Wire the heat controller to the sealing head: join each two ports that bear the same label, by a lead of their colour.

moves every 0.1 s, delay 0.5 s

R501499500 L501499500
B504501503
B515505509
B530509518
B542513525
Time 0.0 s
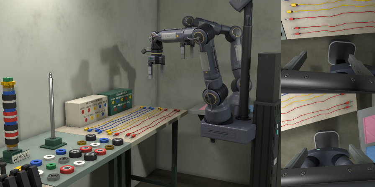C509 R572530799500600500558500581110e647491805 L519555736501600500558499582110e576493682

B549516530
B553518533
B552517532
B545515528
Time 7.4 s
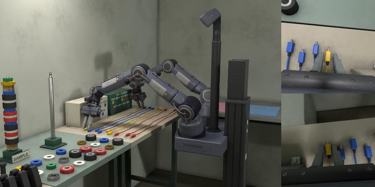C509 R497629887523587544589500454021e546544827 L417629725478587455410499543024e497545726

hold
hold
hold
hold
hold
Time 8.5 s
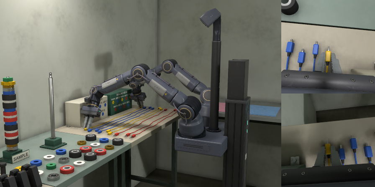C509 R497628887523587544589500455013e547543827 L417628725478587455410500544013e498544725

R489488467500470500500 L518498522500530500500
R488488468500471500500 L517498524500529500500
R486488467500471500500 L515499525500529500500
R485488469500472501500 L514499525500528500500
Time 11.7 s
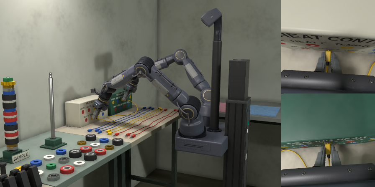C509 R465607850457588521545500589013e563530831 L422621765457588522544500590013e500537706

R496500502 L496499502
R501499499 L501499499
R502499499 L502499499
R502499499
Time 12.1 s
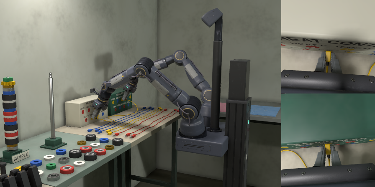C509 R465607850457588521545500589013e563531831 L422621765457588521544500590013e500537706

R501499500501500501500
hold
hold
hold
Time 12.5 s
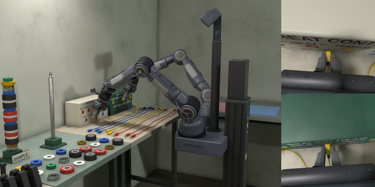C509 R465607850456587522545500589013e564529831 L422622765455587522545500590013e501536705

R502499499
L502498498
R503498499
hold
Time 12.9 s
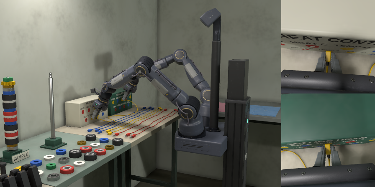C509 R465607850455587522545500589013e565529830 L422622765455587522545500590013e502535705

hold
R502499499500500500510 L502498499499500500510
R502499499500500500504 L502498499499500500504
hold
L501498499
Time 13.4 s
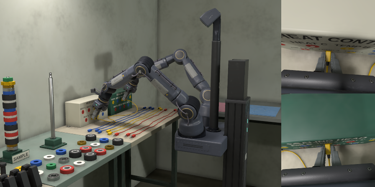C509 R465607850455586522545500589013e565529830 L422622765455586523545500589013e502535705

R502498499
R502497499 L502498499
R510493495500501500500 L511492495500499500500
R521488491500504500500 L521486489500496500500
R530487493500513500500 L524485481500488501500
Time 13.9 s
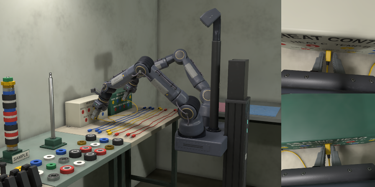C509 R465607850455586522545500589022e565529830 L423621764455587522545500589023e502535705

R533493498500521500500 L522488474500479500500
R530501509500527500500 L512494471500473500500
R526508519500530500507 L500499470500470500507
R521512525500531500500 L493502471500469500500
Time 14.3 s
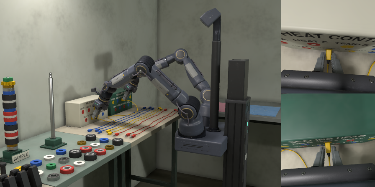C509 R468605849456587523546500589017e569525829 L425619763455587521544500590017e506531703

R519512526500531500500 L491501471500469500500
R519512527500532500500 L490501470500468500500
R519511527500531500500 L490501471500469500500
R519512526500531500500 L491501470500469500500e489510511
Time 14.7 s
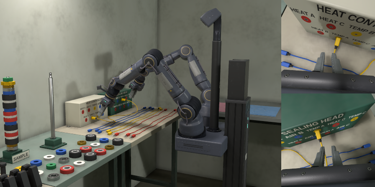C509 R481604850465586536573500569017e572521821 L432615752450586506512500599017e514524707

R520512525500531500500 L493501470500469500500e488512509
R520511524500530500500 L493501471500470501500
R520510523500528500500 L494501473500472501500
R517510519500524500500 L495502476500476500500
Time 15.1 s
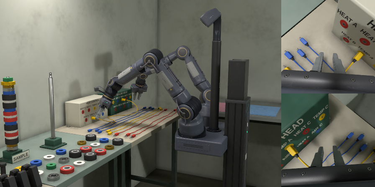C509 R489610862486587548596500528024e565524819 L428616739453587483466500594024e513526714

R515511516500520500500e488514510 L496504480500480500500
R511513511500515500500e490513510 L498508485500485500500
R508513506500509500500 L500511491500491500500
R504508503500505500500 L501507494500495500500
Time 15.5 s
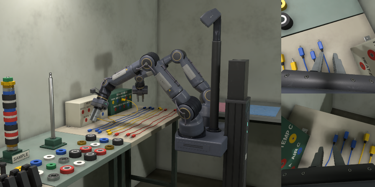C509 R497615873509587549598500483024e558529820 L424617726465586464428500569024e508531718

L501502498
hold
hold
hold
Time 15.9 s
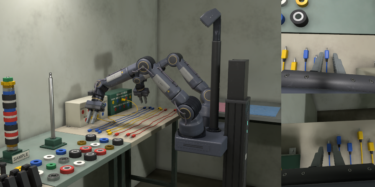C509 R503621879522587545590500456024e553534823 L423621718477587456411500546024e503536720

hold
hold
R500499500 L500499500
hold
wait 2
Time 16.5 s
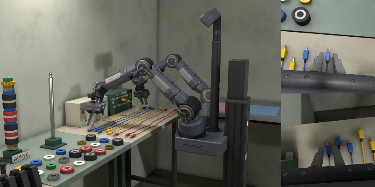C509 R503622880523587544589500454024e553535823 L423621718478587455410500544024e503536720

R501508500 L502508500
R501515500501499500500 L502516500
R501516500 L501517499500499500500
R502513500 L501513500
R502507500 L501507500
R501501500 L501501500
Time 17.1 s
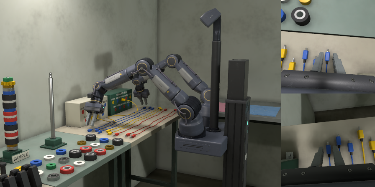C509 R503623880523587544589500454024e552536823 L423623718478587455410500544024e502537720

hold
R501499500500500500476 L501499500500500500476
hold
hold
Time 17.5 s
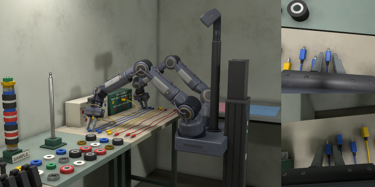C509 R503629880523586545589500455024e550538823 L423629718478587455410500544024e500539721

hold
hold
hold
hold
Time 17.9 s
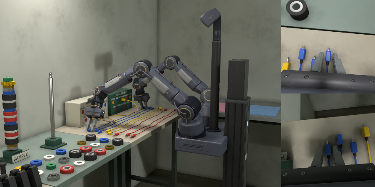C509 R503629880523586545589500455013e550538823 L423629718478587455410500543016e500539721

hold
R499488498500496501500 L502488503500504500500
R497476494500491501500 L504478508500510500500
R492470485500483500500 L509474520500518501500
R486470477500476499500 L514477532499524500500
R481471470500471499500 L517481543500528500500
R479474467500471500500 L519486547500529500500
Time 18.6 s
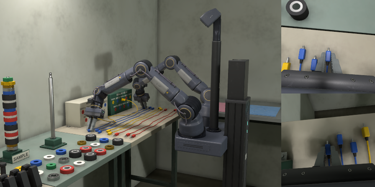C509 R503628880523586545590500456013e551536823 L423629718478587455410500544013e501538721

R478475465500471500500 L520490548500529500500
R477476465499471500500 L520492549500529500500e510491495
R477478465499471500500 L519495549500529500500
R477480464500470500500 L520497550500530500500
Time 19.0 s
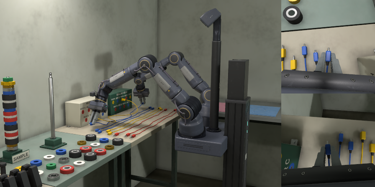C509 R498616873508586550599500483013e560527819 L427618729466586463427500568013e510529719

R477486463500471500500 L521501548500530499500
R476492461500471500500 L521504549501530499500
R477500463500472500500 L519508546501528500500
R479506468500474500500 L517509541500525500500
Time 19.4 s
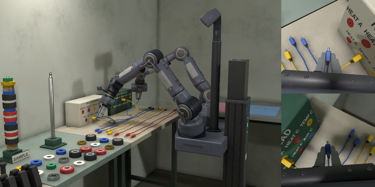C509 R488605857486587548596500528013e568522817 L435615750453586481464500593013e516524718

R481511476499478501500 L512509536500522500500
R482514484499481501500 L505508530501519500500
R485513493500486500500 L498508519501514500500
R487509500500491500500 L493508511500509500500
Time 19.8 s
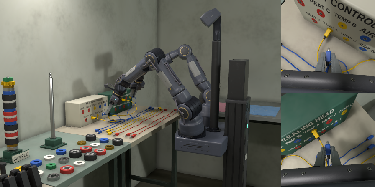C509 R478600841467586538575499566013e570520817 L443616772450587504508500600013e516524719

R493504502500495500500 L494504505500505500500
R499501501
hold
hold
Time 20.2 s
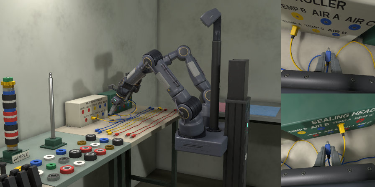C509 R469606832457587525550500587013e566524820 L447620786454587519539500592013e511528720

hold
hold
hold
hold
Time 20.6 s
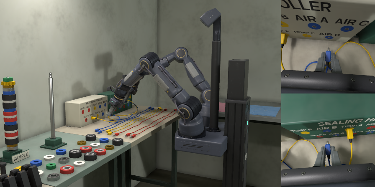C509 R466608832455587522544500590013e565525822 L445622788455587522545500589013e509530720

R496499502 L496500502
R492499504 L492500504
R490500505 L490500505
R491499505 L490499505
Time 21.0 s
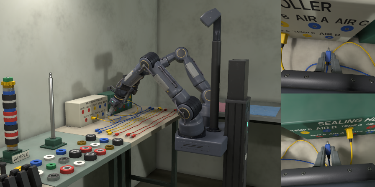C509 R466607832455587522544500590013e565525822 L445622788455587522544500590013e509530720

R491499506 L490499505
R490499505 L491499505
R490499505 L491499505
R490499505500500501500 L490499505
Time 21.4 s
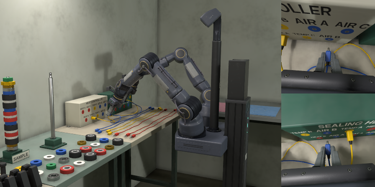C509 R464607833455587522544500590013e562527822 L442622789455587522544500590013e508532721

R488499507 L488499506
R486500507 L487500506
R488500507 L489500505
hold
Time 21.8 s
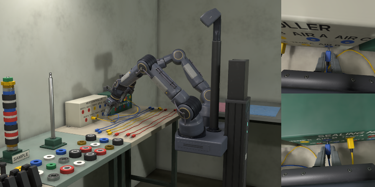C509 R460607836456587522545500589013e559529823 L438622792455587522544500590013e505535723

hold
R496499502 L497500502
R502499499 L502500499
R503499499 L503500498
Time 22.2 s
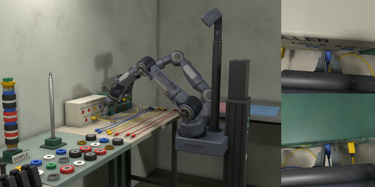C509 R458607837457588522545500589013e557532823 L436622793457588521544500590013e503537724

hold
hold
hold
hold
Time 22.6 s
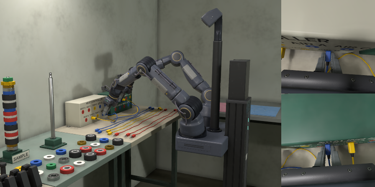C509 R458607837456587522545500589013e558530823 L436622793456587521544500590013e504536724

R503498499 L502499499
hold
hold
R503498499500500500510 L502499499500499500510
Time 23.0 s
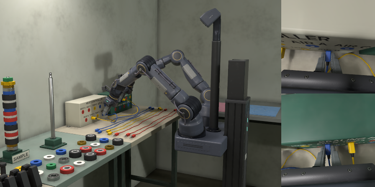C509 R458607837455586522545500590013e558530823 L436622793455587522544500590013e505535724

R503498499500500500504 L501499499500499500504
hold
hold
R502497499
R502498499 L502498500
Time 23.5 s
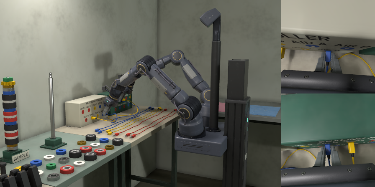C509 R458607837455586522545500590013e559530823 L436622793455586522544500590013e505535724

R509494495500501500500 L509493496
R519488492500503500500e514489498 L518487490500498500500
R529485493500509500500 L523484480500490500500
R536486499500517500500 L522486472500482500500e522480492
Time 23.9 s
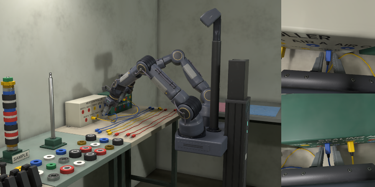C509 R459607836455586522545500589017e559529823 L436622792455586522544500590017e505535724

R536489513500523500500 L511490465500477500500
R533493526500526500500 L498495459500474500500
R531499533499527499500 L491497456500472500500
R529503534499527499507 L490497456500472500507
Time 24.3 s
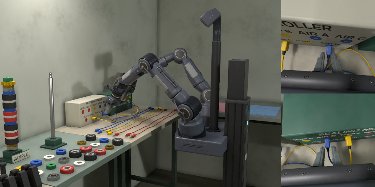C509 R466603834456586525551500586017e565524821 L443617788454587519538500593017e511529721

R530507535500528500500 L490498455500471500500
R530512532501527500500 L491499456500472500500
R530515531500527500500 L491500455500471500500
R530517531500527500500 L491501455499471500500
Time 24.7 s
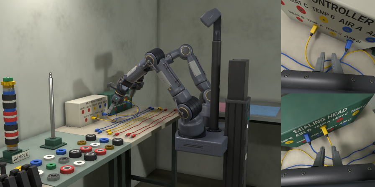C509 R480600844469587539578501562017e572520818 L443615771450586501500500600017e517524719

R530518532500528500500 L492503455499471500500
R529517531500527500500 L492504456500472500500
R527516529500525500500 L492505459500474500500
R525515527500523500500 L493505462500476500500
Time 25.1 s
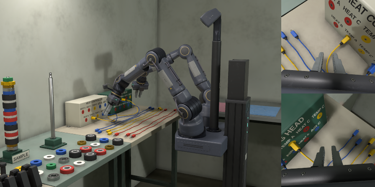C509 R493605858487587548597501525024e570520817 L439614751454587480458499591024e517523719

R522516523500521499500 L494507468500479500500
R518515518500517500500 L496508474500483500500
R513513512500512500500 L498510483500488500500e488510499
R508512506500507500500 L499510489500492500500
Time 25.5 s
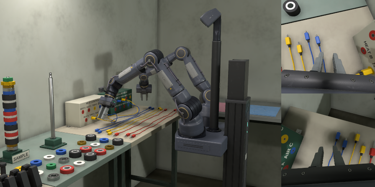C509 R505613872507587549599501484024e565524819 L436616732467587462424500565024e514526720

R504507502501503500500 L500506495
L501502499500499500500
R501499500500500500500 L501499500
hold
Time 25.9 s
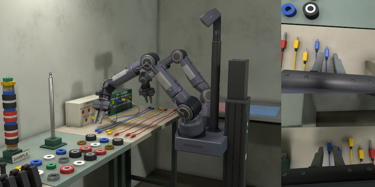C509 R513620881520587545591500459024e561528822 L434620721479587455410500543024e509530719

R500501500 L501500500
R499507500 L500507499499502501500
R499514500e493508506 L500514499499503501500
R500516500 L500515500500502500500
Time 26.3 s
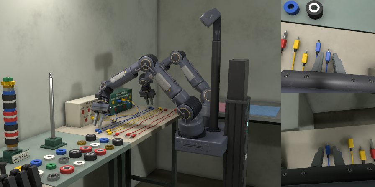C509 R514622881522587545590500456024e559529823 L433622720480587454408500540024e507531720

R501513500 L500512499
R501507499 L501507499
hold
hold
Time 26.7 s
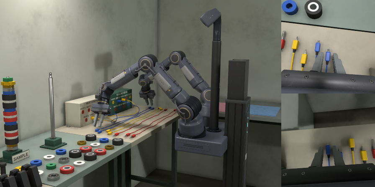C509 R513625881522587545590500456024e558531824 L433625719479586454409500542024e507532720

R500499500499500500476 L501499500500501500476
L501499500
hold
hold
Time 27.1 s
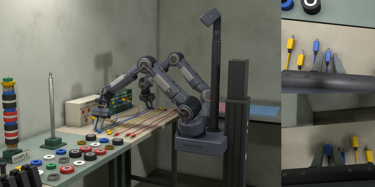C509 R513629881522587545590500456024e557532824 L433629719479586454409500542024e506534721

hold
hold
hold
hold
hold
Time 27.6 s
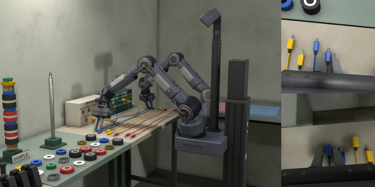C509 R513629881522587544590500456015e557532825 L433629719478586455410500543013e506533721

hold
R500500500
hold
R500500500
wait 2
R500489500500496500500 L502488503500504500500
R498479499500491500500 L503477510500510500500
R496478496500483501500 L507473523500518500500
R492483494500475500500 L511477537500524500500
R487490491500472500500 L513482546500528500500
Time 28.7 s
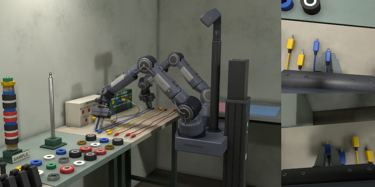C509 R513629882522587544590499456013e556532825 L433629719478586455410500543013e506533721

R483496489500471500500 L514486550500529500500
R481498488500471501500 L515488551500529500500
R481498487500471501500 L515489552500529500500
R482498487500472500500 L514489551500529500500
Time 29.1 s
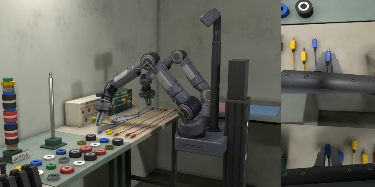C509 R510621880510587548598500480013e564526824 L436619729468586461423500564013e513527719

R482499488500472500500 L514489551500529500500
R482499487500472501500 L514489551500529500500
R482498488500472501500 L515489551500529500500
R482498488500473500500 L514489549501527500500e494504500
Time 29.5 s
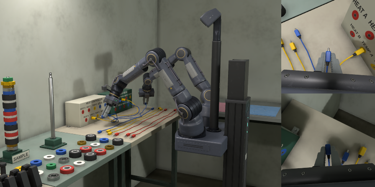C509 R502620875488587548597500524013e570523825 L441614752454586479459501591013e519523719

R483499489500474500500 L513490546501526500500
R484500491500477500500 L508494538500523499500
R485501495500481500500 L504496531500519500500
R486505500500486500500 L497501521500514500500
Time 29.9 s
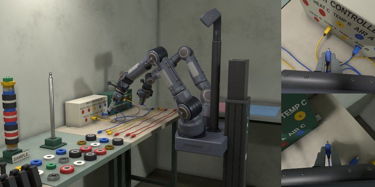C509 R494619870469587539579500562013e574523829 L447609774450586500502501600013e520522720

R488506503500490500500 L493505512501510500500
R493504502500495501500 L494504505501505500500
hold
hold
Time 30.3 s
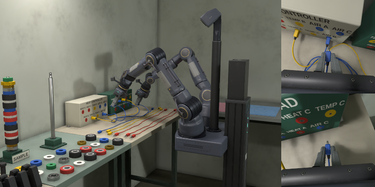C509 R487620866458587526553500585013e576526837 L450606792453587517536501593013e516525720

hold
hold
hold
hold
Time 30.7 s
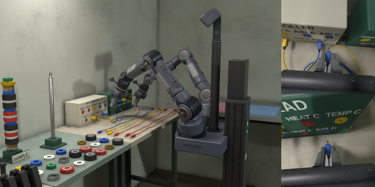C509 R483622867455587522545501589013e575529840 L448608795455587522544500590013e513527721

L500500498
hold
L501499499
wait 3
R496499501500499499500 L496499501
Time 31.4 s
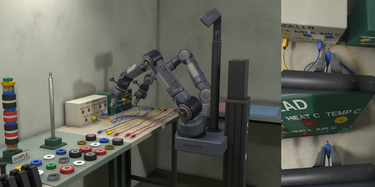C509 R483622867455587522545501589013e575529840 L448608795455586522544500590013e513527721

R492498503 L491499504
R491499504 L489499505
R492499504 L491499505
R491499505 L491498505
R491499505 L491499504
